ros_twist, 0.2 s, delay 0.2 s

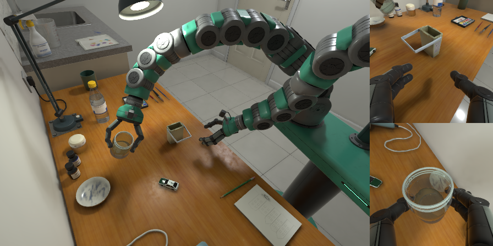R 851 -273 884, 48 54 -69, 88 -29 38, 60, tips 0 -42 145, 12 34 146, -12 36 147. L 504 -286 820, 67 -45 -59, -56 -83 -2, 74, tips 0 46 145, 12 -45 147, -12 -45 146. Camera 825 223 1415, -29 -68 -67, -93 36 4

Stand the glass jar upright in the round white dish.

right_twist: {linear: {x: 0.139, y: 0.084, z: -0.032}, angular: {x: 0.36, y: 0.12, z: -0.59}}
right_gripper: {position: 0.046}
right_thumb: {thumb_x: 0.000, thumb_y: 0.000, thumb_z: 0.000}
right_index: {index_x: 0.000, index_y: 0.000, index_z: 0.000}
right_middle: {middle_x: 0.000, middle_y: 0.000, middle_z: 0.000}
left_twist: {linear: {x: -0.011, y: 0.138, z: 0.100}, angular: {x: 0.13, y: 0.17, z: -0.38}}
left_gripper: {position: 0.075}
left_thumb: {thumb_x: 0.000, thumb_y: 0.000, thumb_z: 0.000}
left_index: {index_x: 0.000, index_y: 0.000, index_z: 0.000}
left_middle: {middle_x: 0.000, middle_y: 0.000, middle_z: 0.000}
